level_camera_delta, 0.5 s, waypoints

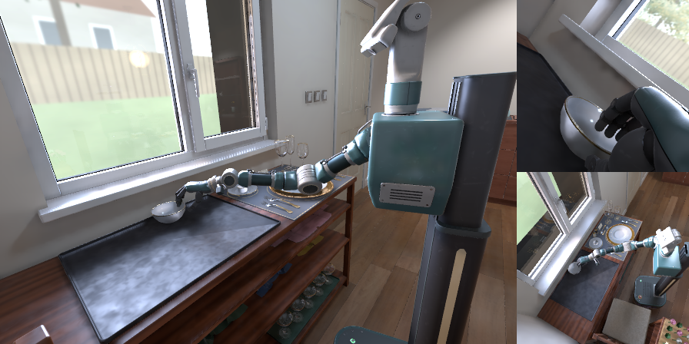R -333 420 906, -57 82 -2, -82 -57 -4, 30, tips 15 24 124, 21 69 125, 4 69 125, -13 70 122, -28 72 109. Base. Camera 1245, -2 31 95, 100 7 0

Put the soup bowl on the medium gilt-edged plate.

R490524500500500500501i500500500r500500500l500500500 B500500500
